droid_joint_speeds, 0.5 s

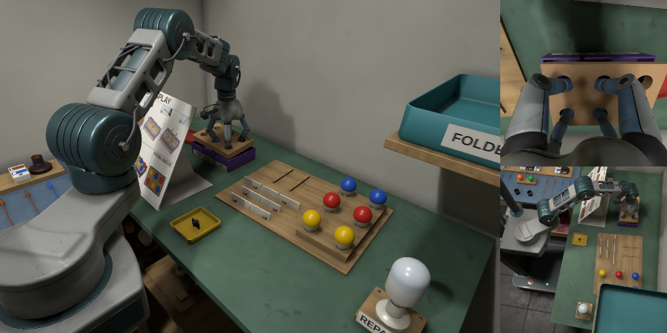R joints -35 15 48 72 -2 53 -24, 676 281 75, 10 6 -99, 69 72 11, 53, tips 0 -36 156, 36 0 157, 0 36 157, -36 0 157. Torso joints 590. Base. Camera 40 -422 533, 63 59 -51, 70 -72 3

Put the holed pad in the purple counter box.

[0.02, -0.02, 0.09, -0.04, 0.02, 0.00, -0.01, 0.76, 0.000, 0.000, 0.000, 0.000, 0.000, 0.000, 0.000, 0.000, 0.000, 0.000, 0.000, 0.000, 0.000, 0.000, 0.000, 0.000]
